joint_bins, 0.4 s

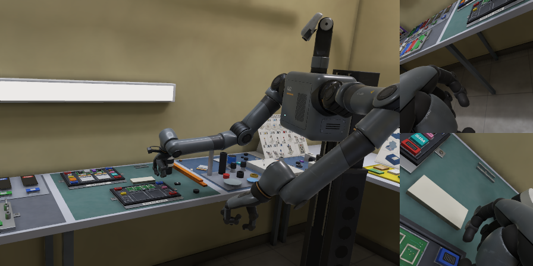R joints 33 7 -16 57 -13 -94 93, 620 -263 43, -12 9 -99, 23 -97 -11, 11, tips 17 27 108, 26 65 109, 6 44 74, -13 40 67. L joints 22 98 -70 108 -42 9 115, 439 340 99, 1 0 -100, -84 55 -1, 16, tips 17 -24 108, 26 -69 109, 6 -44 75, -13 -40 66. Torso joints 701. Base. Camera 766 1241 588, -20 -96 -21, -98 19 8

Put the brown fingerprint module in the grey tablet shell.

107 164 121 190 144 121 66 29 128 128 128 128 129 128 128 128 128 128 128 128 127 128 129 128 129 128 127 43 128 128 128 128 128 128 128 128 128 128 128 128 128 128 128 128
